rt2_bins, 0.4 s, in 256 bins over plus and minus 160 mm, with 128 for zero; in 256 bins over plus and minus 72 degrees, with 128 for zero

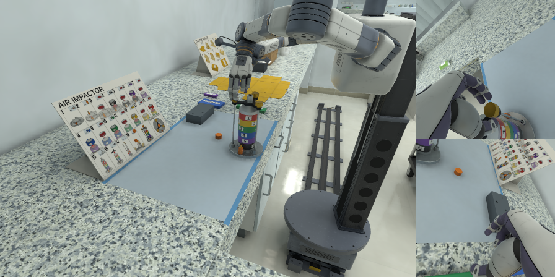R 540 -109 114, 0 0 -100, 66 75 0, 37, tips 15 11 125, 15 82 125, 6 44 74, -10 40 66, -21 39 60. L 512 279 239, 0 0 -100, -3 -100 0, 32, tips 15 -23 124, 24 -70 125, 7 -71 125, -10 -40 66, -21 -39 60. Base. Camera 390 1184 567, 21 -84 -49, -97 -24 0

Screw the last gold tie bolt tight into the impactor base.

0 128 128 128 128 128 128 157 128 128 128 128 128 128 128 128 128 128 128 128 128 128 128 127 128 122 128 128 125 206 128 125 128 128 133 129 128 133 129 128 128 128 128 128 128 128 128 128
